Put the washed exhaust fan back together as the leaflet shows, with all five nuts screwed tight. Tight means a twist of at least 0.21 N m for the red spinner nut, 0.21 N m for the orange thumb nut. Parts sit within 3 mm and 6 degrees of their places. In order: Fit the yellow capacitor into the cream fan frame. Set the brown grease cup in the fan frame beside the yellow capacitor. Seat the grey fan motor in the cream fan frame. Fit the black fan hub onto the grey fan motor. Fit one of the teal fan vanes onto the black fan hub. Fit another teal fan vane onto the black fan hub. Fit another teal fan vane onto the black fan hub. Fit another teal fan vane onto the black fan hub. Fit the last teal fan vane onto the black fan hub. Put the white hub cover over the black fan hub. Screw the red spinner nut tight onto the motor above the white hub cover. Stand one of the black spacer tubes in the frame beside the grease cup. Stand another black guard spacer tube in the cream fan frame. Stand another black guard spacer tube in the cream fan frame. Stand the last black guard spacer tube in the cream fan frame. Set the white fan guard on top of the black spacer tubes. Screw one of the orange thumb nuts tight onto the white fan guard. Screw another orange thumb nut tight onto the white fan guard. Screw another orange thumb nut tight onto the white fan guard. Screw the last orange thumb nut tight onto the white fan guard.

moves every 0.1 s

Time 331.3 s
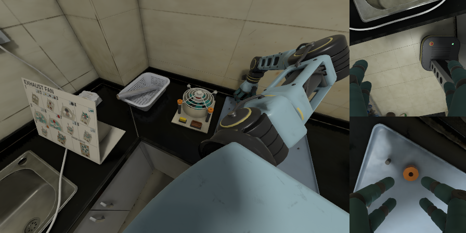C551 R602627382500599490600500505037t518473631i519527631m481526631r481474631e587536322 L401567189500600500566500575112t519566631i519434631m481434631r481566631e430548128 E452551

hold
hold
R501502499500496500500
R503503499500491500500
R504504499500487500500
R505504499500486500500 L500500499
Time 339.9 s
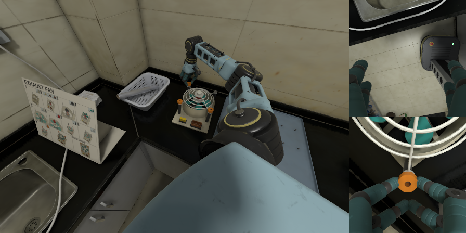C551 R520613413496600509409500458019t518482630i519518630m481506626r481496626e560563342 L401568189500600500566500575112t519566631i519434631m481434631r481566631e430548128 E452551

R510500503500566501500
R510500501500566500500
R511500500500565500500
R510500498500565500500
R510500496501565500500
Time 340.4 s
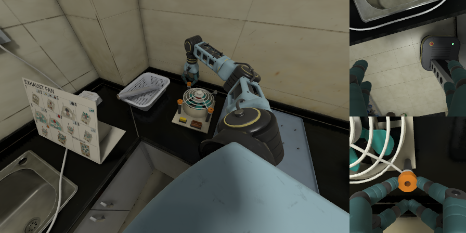C551 R524613413504600508410500544019t519482630i519518630m481506626r481496626e560564342 L401568189500600500566500575112t519566631i519434631m481434631r481566631e430548128 E452551

R509500494501566500500
R508500493500566500500
R506500492500566500500e497500501
R504500491500565500500
R503500490500565500500
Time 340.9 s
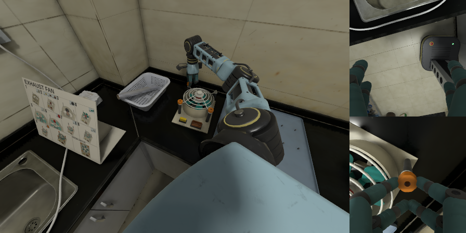C551 R527613409510600501498500600019t518482630i519517630m481506626r481496626e559565342 L401568189500600500566500575112t519566631i519434631m481434631r481566631e430548128 E452551

R501500490500565500500
R499500490499566500500
R497500491499566500500
R495500492499566500500
R494500493500565500500
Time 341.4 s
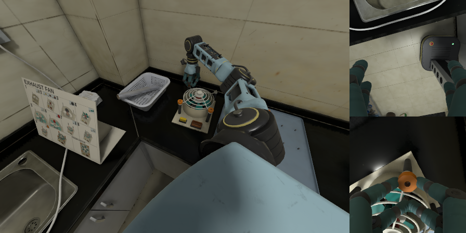C551 R525613405505600492583500556019t518482630i519517630m481506626r481496626e557567342 L401568189500600500566500575112t519566631i519434631m481434631r481566631e431548127 E452551

R493500494500565500500
R492500496500565500500e500503500
R491500499499566500500e498502500
R491499501499564500500
R493499502500555500500
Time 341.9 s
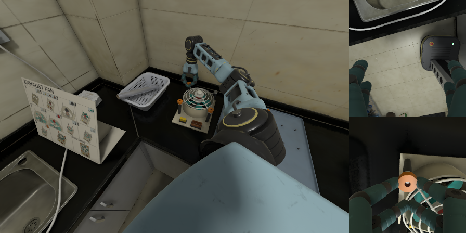C551 R520612404496599491593500463019t518482630i519518630m481506626r481496626e557568342 L401567189500600500566500575112t519566631i519434631m481434631r481566631e430548127 E452551

R496500502500542500500
R498500501500525500500
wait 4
Rt500512496i500481492m500489494r500510494
Rt500499500i500499500m500499500r500499500
Rt500498500i500502500m500502500r500498500
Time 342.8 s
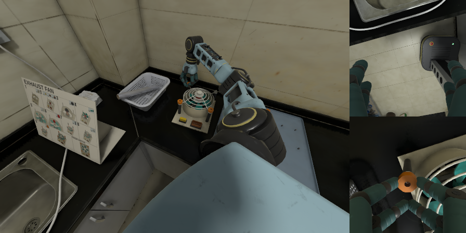C551 R519613405494600492578500438021t518481631i519518631m481506627r481495627e557569342 L401567189500600500566500575112t519566631i519434631m481434631r481566631e430548128 E452551

Rt500496500i500504500m500504500r500497500
Rt500492500i500508500m500512502r500488502
Rt500492500i500508500m500514503r500485503
Rt500497500i500504500m500513503r500485503
Rm500509502r500490502
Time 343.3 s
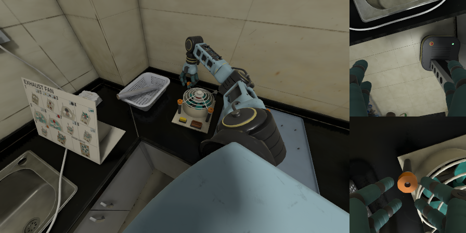C551 R519613405494600492578500438038t518472631i519527631m481520630r481481629e557569342 L401567189500600500566500575112t519566631i519434631m481434631r481566631e430548127 E452551

R501498498500495501500m500506501r500494501
R503496498499484501500m500504501r500496501
R505495497498468501500
R507495497498453501500
R508496498497442500500
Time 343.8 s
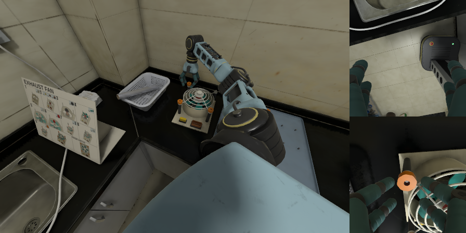C551 R521611405496599489594500466037t518474631i519527631m481526631r481474631e555568342 L401567189500600500566500575112t519566631i519434631m481434631r481566631e430548127 E452551

R509497499497437500500
R508497501498435500500
R508498502499435500500
R508499503500435500500
R508499504500435500500
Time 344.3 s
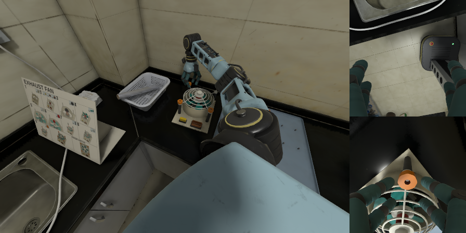C551 R525611405509599488581500558037t518474631i519527631m481526631r481474631e553566343 L401567189500600500566500575112t519566631i519434631m481434631r481566631e430548127 E452551

R506499506500435500500
R504499507500434500500e508494499
R503499508500434500500e510494498
R501499508500435500500e511495497
R500500507500435500500e512495497
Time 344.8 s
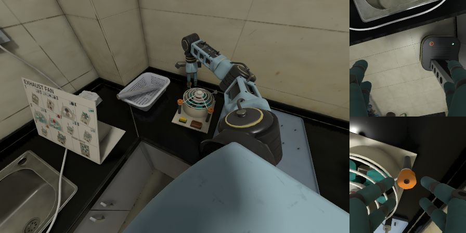C551 R526611409515599500495500600037t518474631i519527631m481526631r481474631e557564343 L401567189500600500566500575112t519566631i519434631m481434631r481566631e430548127 E452551

R498500507500435500500
R496499506500435500500
R494499506500435500500
R494499505500435500500
R493499503500435500500
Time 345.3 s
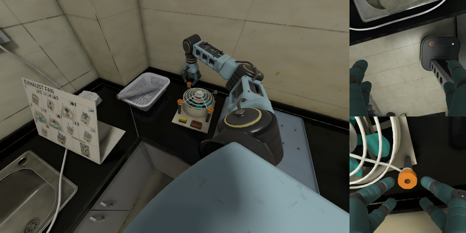C551 R524611412508599512414501551037t518474631i519527631m481526631r481474631e561563341 L401567189500600500566500575112t519566631i519434631m481434631r481566631e430548127 E452551

R492499501500435501500
R492499499500435501500
R492499498500435501500
R493499497501435500500
R493500495501435500500
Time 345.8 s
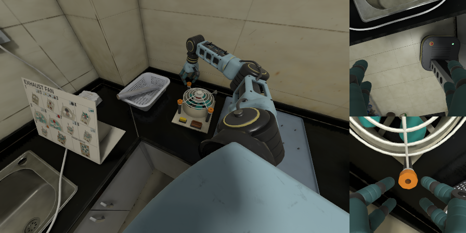C551 R520611412493599513410500456037t518474631i519527631m481526631r481474631e564562340 L401567189500600500566500575112t519566631i519434631m481434631r481566631e430548127 E452551

R494499493501435500500
R495500492500435500500
R496501491500434500500
R498503492500440500500
R499503493500451500500
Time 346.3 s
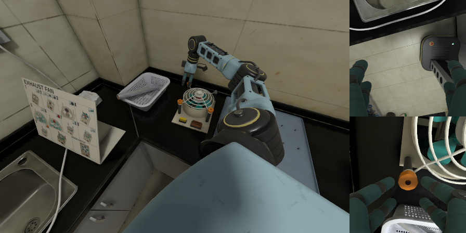C551 R518611410486599503478500402037t518474631i519527631m481526631r481474631e562563341 L401567189500600500566500575112t519566631i519434631m481434631r481566631e430548127 E452551

R500503495500467500500
R501501497500482500500
R501500498
hold
hold
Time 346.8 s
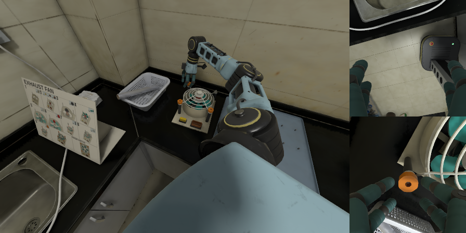C551 R518612408485599497517500401037t518474631i519527631m481526631r481474631e561563342 L401567189500600500566500575112t519566631i519434631m481434631r481566631e430548127 E452551

hold
Rt500511500i500489500m500488500r500511500
Ri500488500
Rt500503500i500497500m500497500r500503500
Rt500505498i500489496m500490496r500510496
Rt500515493i500475488m500478489r500523489
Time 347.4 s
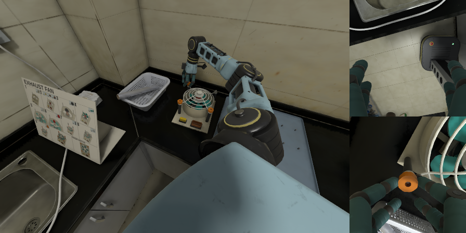C551 R518612408485599497517500401024t518480631i519521631m481518631r481482631e561563342 L401567189500600500566500575112t519566631i519434631m481434631r481566631e430548127 E452551

Rt500523488i500464479m500467480r500533480
R500499500501506500500t500522489i500466480m500475484r500525485e503496500
R500498500501517500500t500523490i500464480m500479487
R500498502500532500500
R500498506500547500500
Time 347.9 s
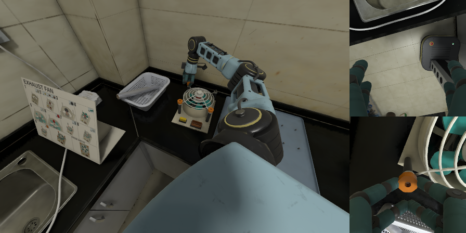C551 R518612408485599500499500400019t518483630i519518630m481505626r481495625e562562341 L401567189500600500566500575112t519566631i519434631m481434631r481566631e430548127 E452551

R502498508500558500500
R503499508500564500500
R505499507500566500500
R507499506501566500500
R508499505501566500500
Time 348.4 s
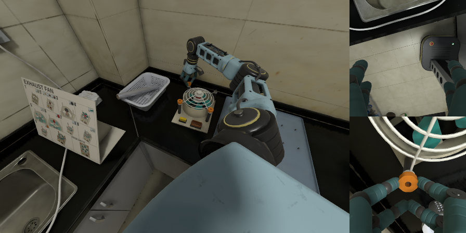C551 R519612412492599511419500442019t518483630i519518631m481505626r481495625e564562341 L401567189500600500566500575112t519566631i519434631m481434631r481566631e430548128 E452551

R509499503501566500500
R509499502500565500500
R510499500500565500500
R510499498500566500500e492502503
R509499496500566500500e491501504
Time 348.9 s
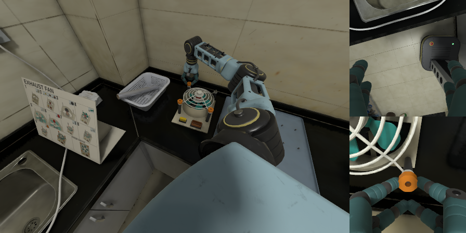C551 R524612413505599513407500536019t518483630i519518630m481505626r481495625e562563341 L401567189500600500566500575112t519566631i519434631m481434631r481566631e430548128 E452551

R508499495500566500500
R507499494500566500500
R506499492500566499500
R504499491500566499500
R503499491500566499500
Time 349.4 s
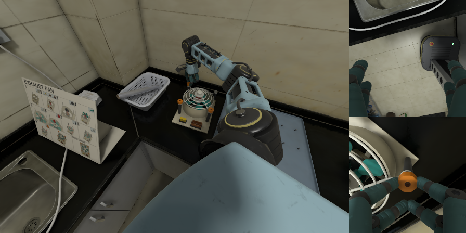C551 R526612409514599503480500598019t518482630i519518630m481505626r481495625e558565343 L401567189500600500566500575112t519566631i519434631m481434631r481566631e430548128 E452551

R501499490500566500500
R499499491500566500500
R498499491500566500500
R496499492500566500500e494501502
R495499493500566500500
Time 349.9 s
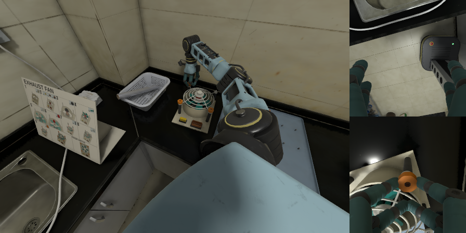C551 R525612405510599490571500570019t518482630i519518630m481505626r481495625e554566343 L401567189500600500566500575112t519566631i519434631m481434631r481566631e430548127 E452551

R493499494500566500500
R492499496499566500500
R491499498499566500500
R491499500500566500500
R492499502500560500500
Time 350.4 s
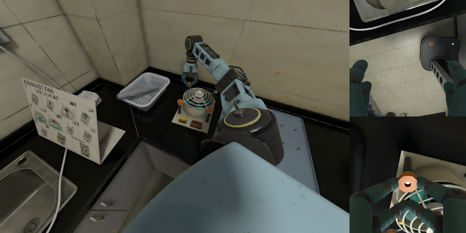C551 R521613404497599485598500478019t518483630i519518630m481505626r481495625e553568343 L401567188500600500566500575112t519566631i519434631m481434631r481566631e430548127 E452551

R495499502500549500500
R497499502500534500500
R499499501500518500500
Re503496500
hold
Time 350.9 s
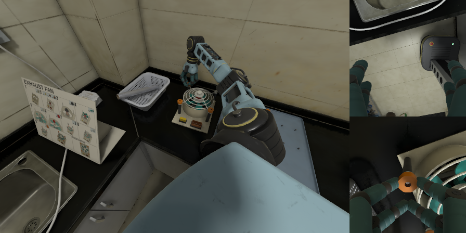C551 R519613405491599488576500435019t518483630i519518631m481505626r481495625e555569342 L401567189500600500566500575112t519566631i519434631m481434631r481566631e430548127 E452551

hold
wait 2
Rt500512495i500480492m500489494r500511494
Rt500499500i500499500m500501500r500501500
Rt500498500i500502500m500502500r500498500
Rt500496500i500504500m500504500r500496500
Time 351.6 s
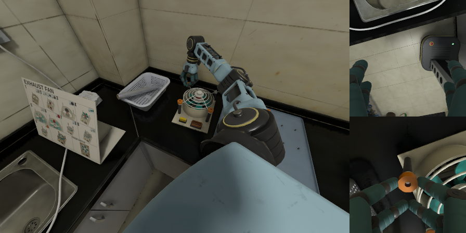C551 R519613406490599488576500435024t518480630i519520631m481507626r481493626e555568342 L401567189500600500566500575112t519566631i519434631m481434631r481566631e430548128 E452551

Rt500493500i500507500m500511502r500488502
Rt501492501i500507500m500514504r500486504
Rt501496501i500504500m500514504r500486504
Rm500510503r500490503
R501498498500494500500m500506501
